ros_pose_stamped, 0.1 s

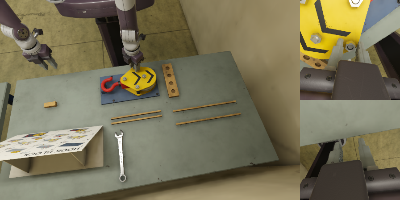R 266 -327 146, -1 0 -100, -1 -100 0, 35. L 308 79 102, 1 -1 -100, -78 -62 -1, 29. Base. Camera 812 81 816, -39 6 -92, 16 99 0
right_pose: {position: {x: 0.2663, y: -0.3266, z: 0.1458}, orientation: {x: -1.000, y: 0.005, z: 0.004, w: 0.002}}
right_gripper: {position: 0.0351}
left_pose: {position: {x: 0.3078, y: 0.0792, z: 0.1018}, orientation: {x: 0.901, y: -0.433, z: 0.007, w: 0.000}}
left_gripper: {position: 0.0288}
base: {forward: 0.0000, left: 0.0000, turn_left: 0.000}

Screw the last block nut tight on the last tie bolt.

right_pose: {position: {x: 0.2661, y: -0.3266, z: 0.1459}, orientation: {x: -1.000, y: 0.005, z: 0.004, w: 0.001}}
left_pose: {position: {x: 0.3065, y: 0.0789, z: 0.1022}, orientation: {x: 0.981, y: -0.194, z: 0.006, w: 0.002}}
base: {forward: 0.0000, left: -0.0001, turn_left: 0.000}
